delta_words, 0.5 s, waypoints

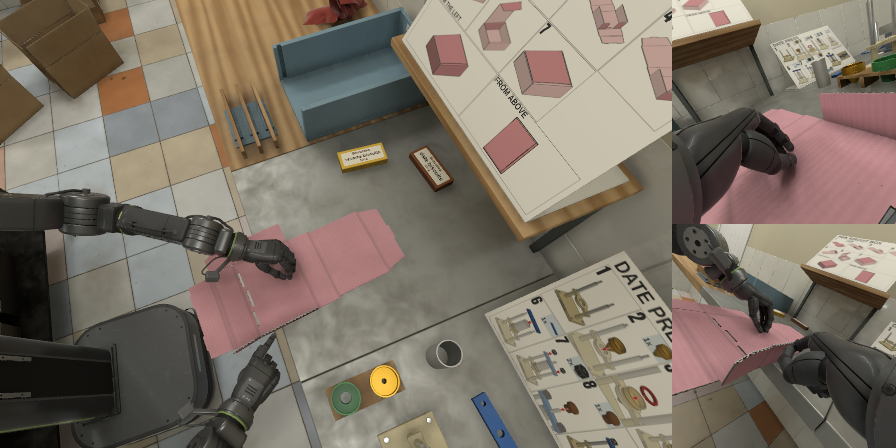R -170 789 44, 1 89 46, 57 -38 73, 0, tips 27 65 77, 18 89 104, 4 34 54, -8 32 49, -16 28 51. L -134 803 224, 40 85 -33, -92 36 -17, 2, tips 13 -32 105, 18 -48 105, 4 -47 105, -10 -48 102, -23 -50 92. Base. Camera 1641, -2 92 40, 100 2 0

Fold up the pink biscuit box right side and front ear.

R right 6 down 3 near 29 tipaway 2 ccw 6t500503500i500499501m500500500r500500500l499504495 L right 1 down 13 tipleft 1 open 15t496515502i499500500m500500500r499494503l500500500 B500500500
